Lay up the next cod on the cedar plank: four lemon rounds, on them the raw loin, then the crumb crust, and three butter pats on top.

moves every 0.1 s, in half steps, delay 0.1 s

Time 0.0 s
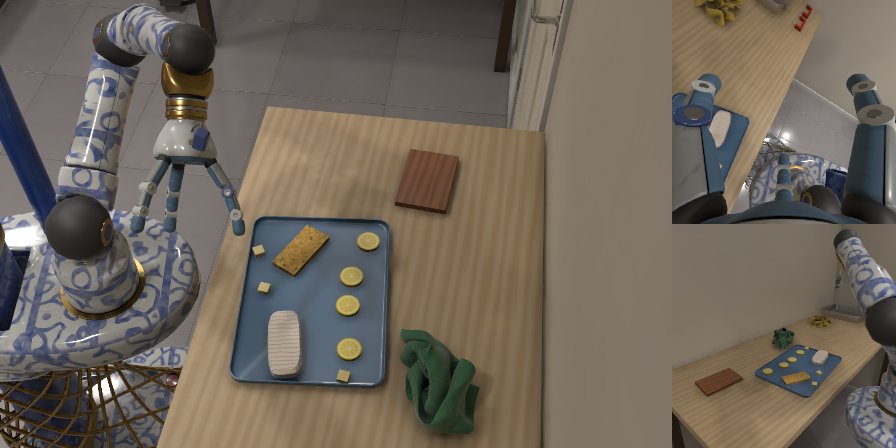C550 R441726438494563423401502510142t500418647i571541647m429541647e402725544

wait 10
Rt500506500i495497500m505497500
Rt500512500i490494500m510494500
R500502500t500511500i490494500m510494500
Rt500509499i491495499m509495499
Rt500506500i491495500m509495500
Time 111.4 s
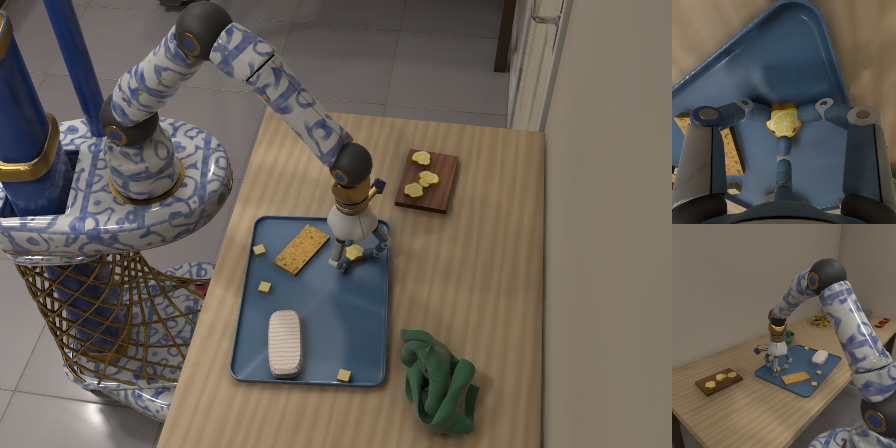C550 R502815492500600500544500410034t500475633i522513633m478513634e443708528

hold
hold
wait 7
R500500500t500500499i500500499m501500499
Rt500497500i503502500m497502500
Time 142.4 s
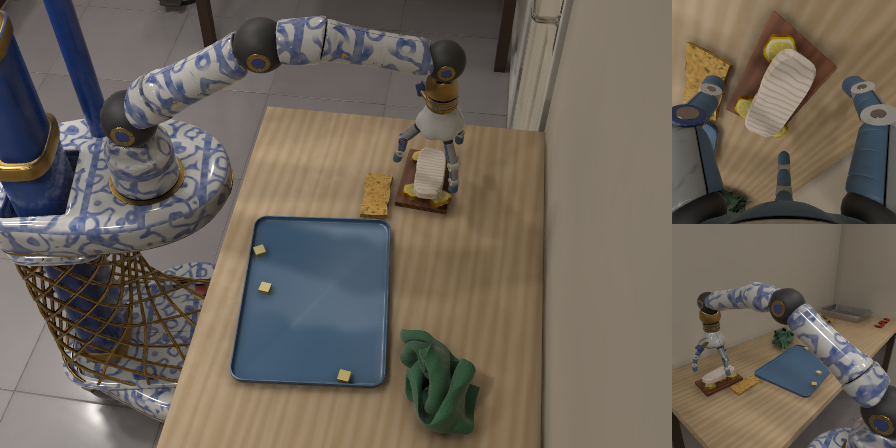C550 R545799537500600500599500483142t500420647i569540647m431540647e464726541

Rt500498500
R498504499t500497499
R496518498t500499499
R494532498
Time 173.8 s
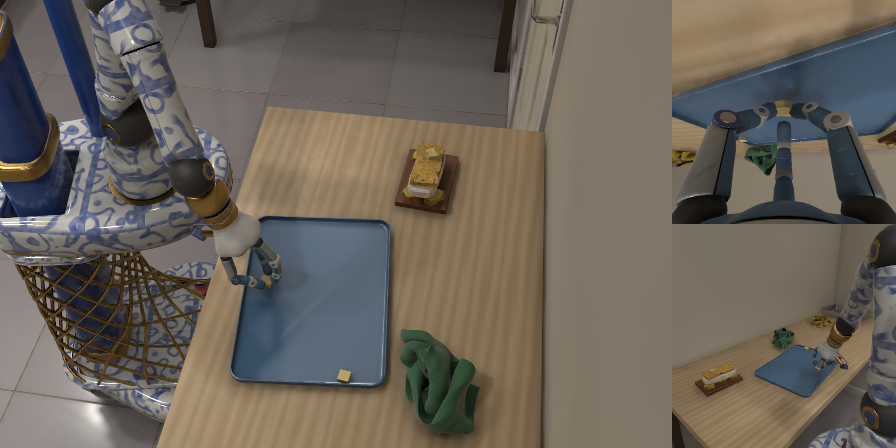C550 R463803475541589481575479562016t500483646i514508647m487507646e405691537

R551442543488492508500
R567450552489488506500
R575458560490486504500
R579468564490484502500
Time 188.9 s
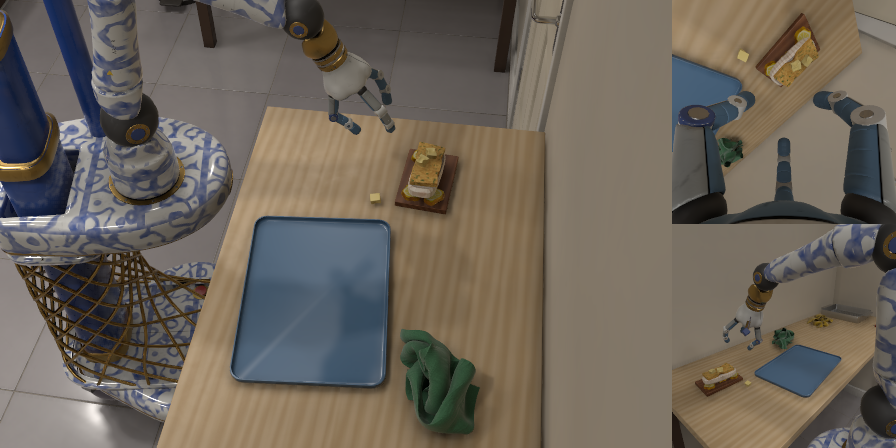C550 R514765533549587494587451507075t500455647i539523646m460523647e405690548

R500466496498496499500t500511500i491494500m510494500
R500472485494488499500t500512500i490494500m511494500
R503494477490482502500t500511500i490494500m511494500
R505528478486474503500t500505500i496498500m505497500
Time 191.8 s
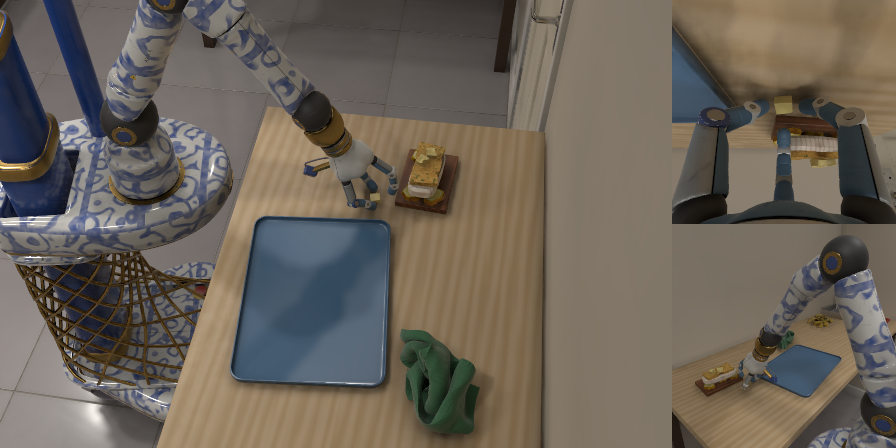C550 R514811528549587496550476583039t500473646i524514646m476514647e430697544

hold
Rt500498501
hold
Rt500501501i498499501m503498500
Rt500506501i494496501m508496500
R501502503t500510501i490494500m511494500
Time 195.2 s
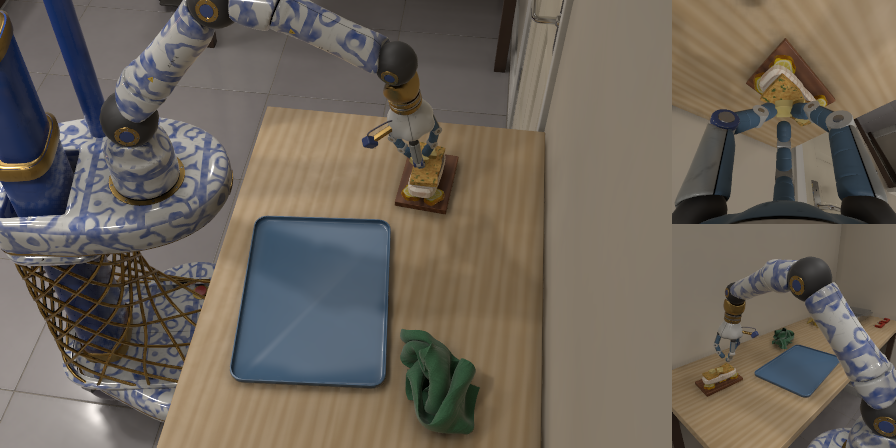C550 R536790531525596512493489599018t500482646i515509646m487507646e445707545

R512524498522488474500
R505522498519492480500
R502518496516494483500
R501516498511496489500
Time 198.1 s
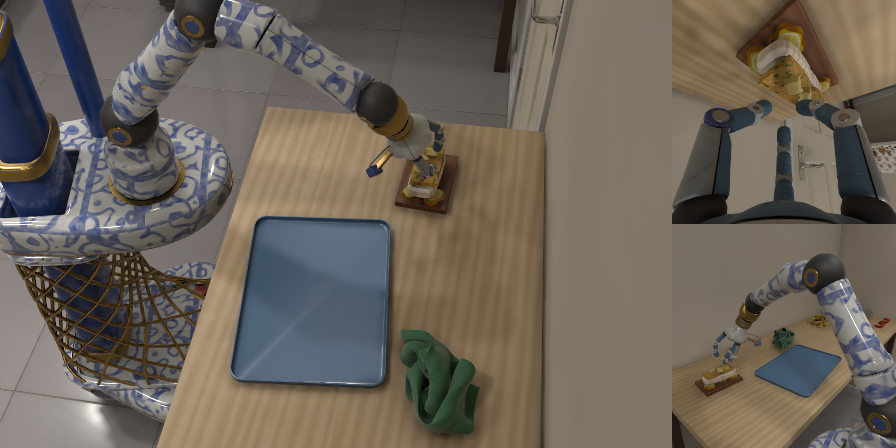C550 R539790532541585532480474594033t500476647i521512647m479512647e442705537

R497482501t500495500i504502500m496503500
R493464501498500499500t500490500i509505500m491505500
R484448502493502497500t500485500i513507500m487508500
R476444505484504496500t500484500i515508500m485508500
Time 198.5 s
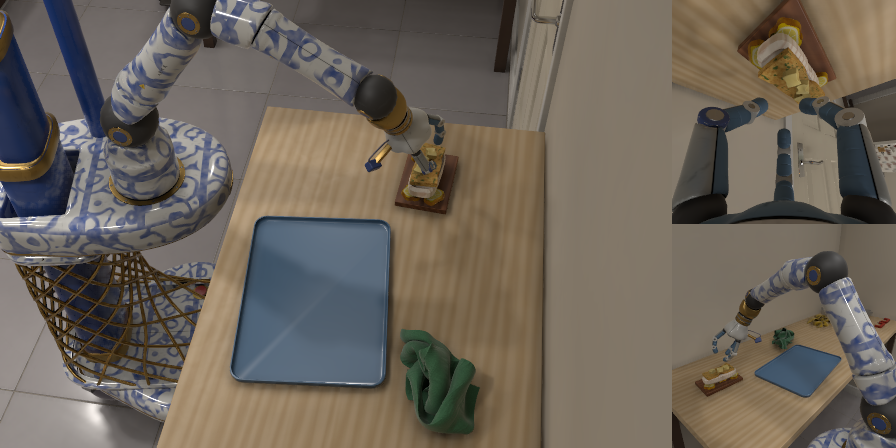C550 R537784532542586530480476595051t500466647i529517647m471517647e438703538

R469444506476506494500m489506500
R462448508470508494500i506504499
R455452509467510495500
R448456510467510495500
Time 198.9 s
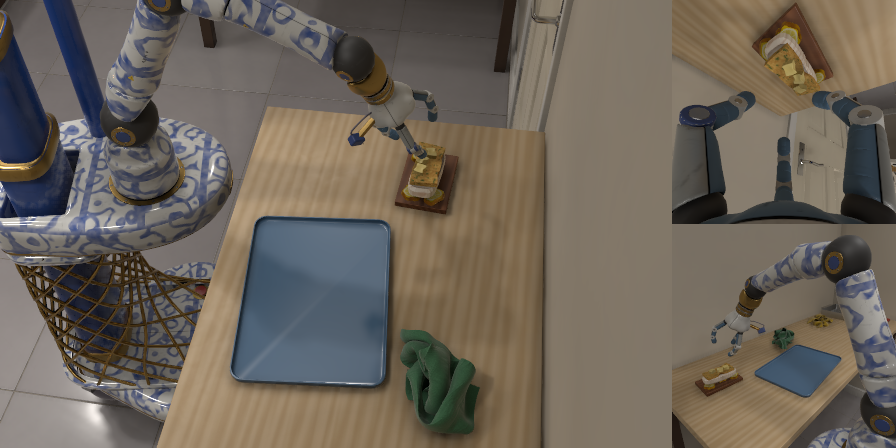C550 R530773533547588511485496599074t500455647i539523647m461522647e424695545

R444460509474508495500
R445464507480506496500
R452470506487504499500
R463480506493502501500
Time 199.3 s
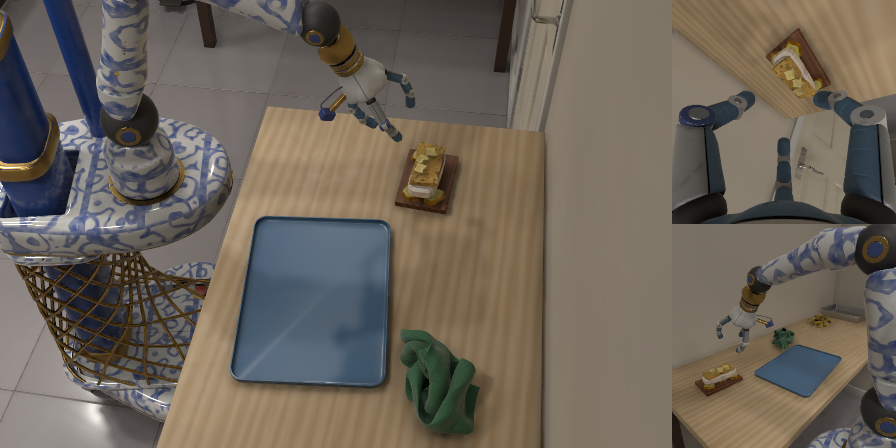C550 R519765534551586496489511599075t500455647i539523646m461523647e409691548

R480490502
hold
hold
hold
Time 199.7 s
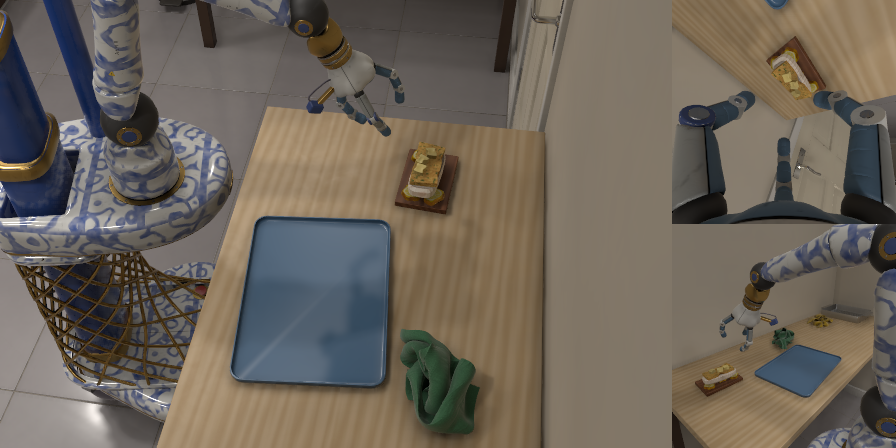C550 R516764534550587494489512599075t500455647i539523646m461523647e406690547

hold
hold
hold
hold
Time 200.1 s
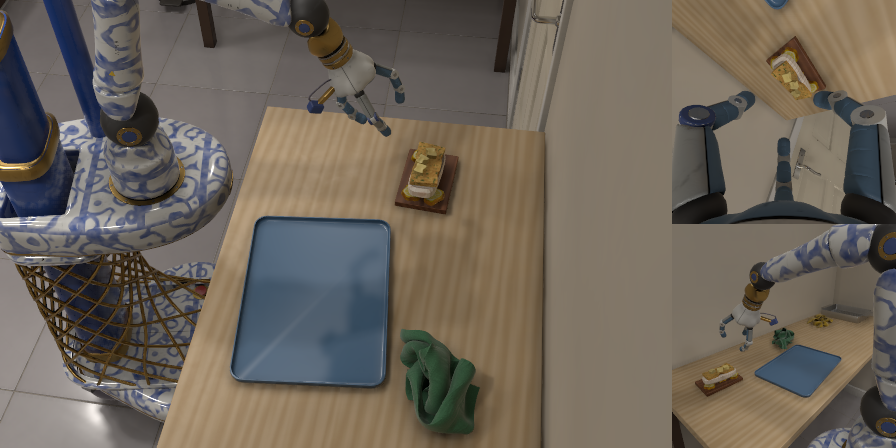C550 R516764534550587494489512599075t500455647i539523646m461523647e406690547

hold
hold
hold
hold
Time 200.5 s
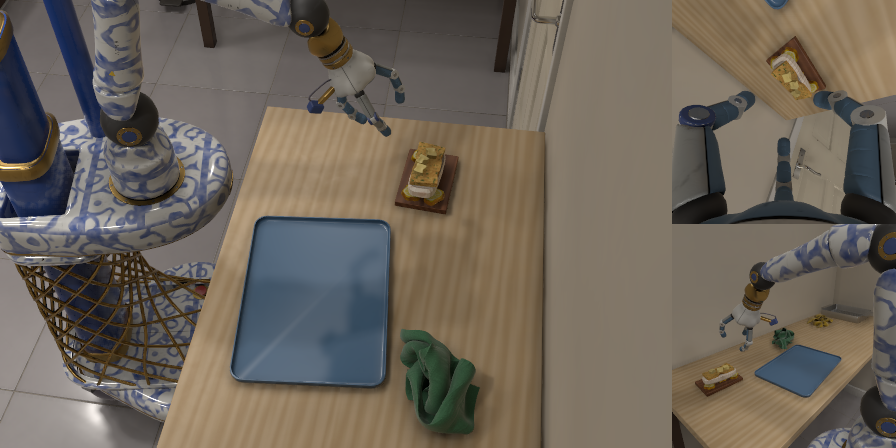C550 R516764534550587494489512599075t500455647i539523646m461523647e406690547

done
